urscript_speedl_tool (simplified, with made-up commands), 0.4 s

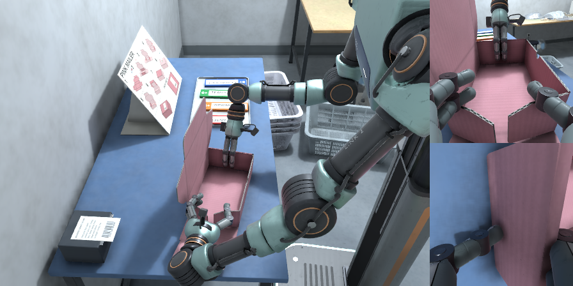R 30 851 896, -14 86 -50, -20 -52 -83, 4, tips 0 -6 139, 12 15 145, -12 15 145. L -25 790 660, 23 17 96, 96 11 -25, 60, tips 0 39 145, 12 -38 147, -12 -38 146. Base. Camera 877, -2 65 76, 100 2 0

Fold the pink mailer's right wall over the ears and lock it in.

right: speedl(in_tool([-0.015, 0.024, -0.028, 0.01, -0.04, -0.03]), a=5)
right: rq_move(255)
right: set_thumb([0.000, -0.003, 0.001])
right: set_index([0.000, 0.002, 0.002])
right: set_middle([0.000, 0.000, 0.000])
left: speedl(in_tool([0.003, -0.003, 0.000, 0.00, 0.00, 0.00]), a=5)
left: rq_move(128)
left: set_thumb([0.000, 0.000, 0.000])
left: set_index([0.000, 0.000, 0.000])
left: set_middle([0.000, -0.004, 0.003])
set_base([0.000, 0.000, 0.000])
